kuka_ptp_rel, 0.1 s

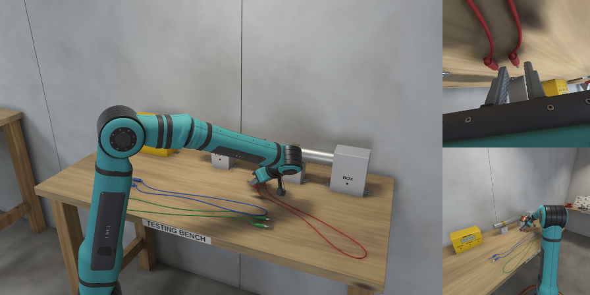R joints 61 9 105 44 84 -118, 494 -463 35, 51 50 -69, -70 71 0, 25. Camera -767 -556 761, 89 16 -42, 17 -99 -1

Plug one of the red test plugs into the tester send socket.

PTP_REL {A1 -0.07, A2 0.06, A3 0.29, A4 0.06, A5 -0.30, A6 -0.21}
